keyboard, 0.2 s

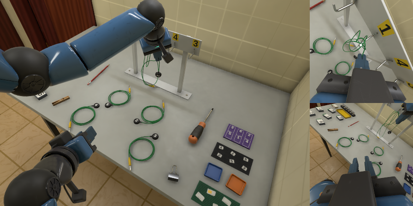R -175 450 288, 4 54 84, 87 -43 23, 22. L 19 419 613, 11 88 46, 95 -24 22, 1. Camera 1424, 1 74 67, 100 -2 0

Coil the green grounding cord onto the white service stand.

L> z11
